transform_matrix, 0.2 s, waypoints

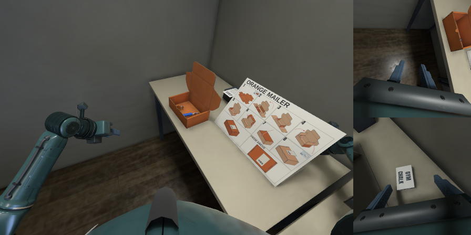R 498 -659 37, 66 -4 -75, -7 -100 -1, 110. L 511 236 161, 52 -23 -82, -7 -97 23, 40. Base. Head -4 43. Camera 112 -6 609, 73 -5 -68, -7 -100 0
right matrix: 0.745 -0.069 0.663 0.498 -0.056 -0.998 -0.041 -0.659 0.664 -0.006 -0.747 0.037; gripper: 0.110
left matrix: 0.849 -0.070 0.523 0.511 0.065 -0.970 -0.234 0.236 0.524 0.232 -0.820 0.161; gripper: 0.040
base: 0.000 0.000 0.000
head: -0.070 0.750

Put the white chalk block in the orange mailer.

right matrix: 0.746 -0.072 0.662 0.510 -0.056 -0.997 -0.045 -0.661 0.664 -0.003 -0.748 0.024
left matrix: 0.849 -0.070 0.523 0.511 0.065 -0.970 -0.234 0.236 0.524 0.233 -0.819 0.161
